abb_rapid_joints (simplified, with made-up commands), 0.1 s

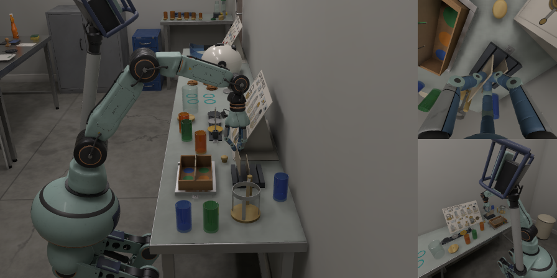R joints -5 17 81 -11 70 9, 522 1 117, -1 -17 -99, 100 -1 -1, 0, tips 0 -10 146, 5 4 146, -5 4 146. Torso joints 88. Base. Camera 291 -1430 878, 8 89 -45, 100 -9 -1
MoveAbsJ [-5.0,17.1,81.5,-11.4,70.4,9.4], v10, fine, tool0;
g_MoveTo 0.0;
Set_thumb [0.0,-9.7,145.7];
Set_index [5.5,3.5,146.0];
Set_middle [-5.0,3.5,145.8];
Set_torso [87.8];
Set_base [0.0,0.0,0.0];

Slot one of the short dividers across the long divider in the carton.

MoveAbsJ [-4.7,14.8,81.6,-10.5,71.9,-0.2], v150, fine, tool0;
g_MoveTo 15.5;
Set_thumb [0.0,8.2,134.6];
Set_index [-16.1,-9.3,128.6];
Set_middle [18.2,-9.9,127.6];
